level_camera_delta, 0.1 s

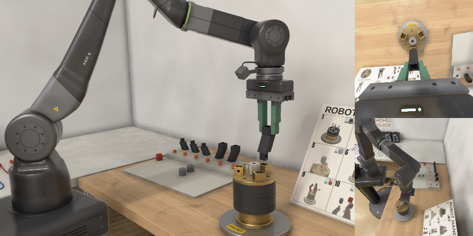R 217 224 956, 0 100 0, -61 0 79, 25. Base. Camera 466, -1 19 98, 100 4 0

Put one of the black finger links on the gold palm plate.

R500509500500500500475 B500500500
